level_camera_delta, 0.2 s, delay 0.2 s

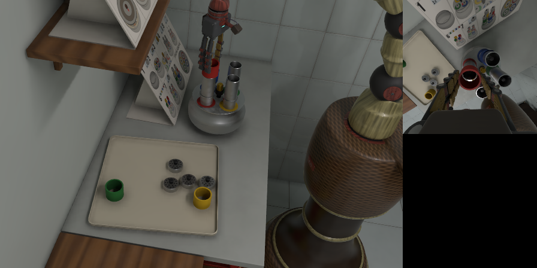R 115 867 1262, 0 100 0, 62 0 79, 56. Camera 1168, 6 69 72, 100 -9 0

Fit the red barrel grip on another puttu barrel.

R501521499500500501491
